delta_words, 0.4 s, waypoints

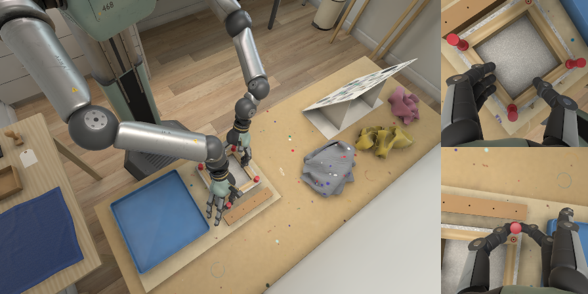R 75 848 197, 24 87 -44, -71 -15 -69, 7, tips 0 -12 144, 23 84 143, 0 13 145, -23 78 145. L 98 859 381, -11 89 -45, -99 -6 13, 65, tips 0 42 145, 23 -41 146, 0 -41 146, -23 -41 146. Camera 1751, 5 89 45, 100 -5 0

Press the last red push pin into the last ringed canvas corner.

R left 10 down 3 away 13 tipaway 1 tipright 1 close 7t500527484i500504498m500460472r500500500 L right 0 open 1t500500500i500500500m500500500r500500500
